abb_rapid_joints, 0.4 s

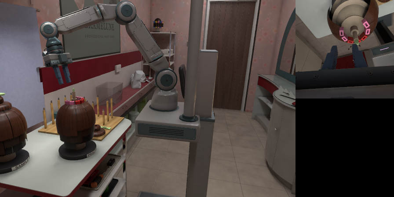R joints -14 28 18 85 6 80 49, 482 270 1159, -30 10 -95, -33 -95 0, 30. Torso joints 597. Base. Camera -76 1142 1355, 19 -94 -27, -98 -20 2
MoveAbsJ [-14.5,28.2,17.7,84.7,5.8,80.1,48.5], vmax, fine, tool0;
g_MoveTo 30.4;
Set_torso [596.9];
Set_base [0.0,0.0,0.0];

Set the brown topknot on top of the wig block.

MoveAbsJ [-7.9,23.6,16.5,97.3,-0.9,69.6,31.1], vmax, fine, tool0;
g_MoveTo 72.9;
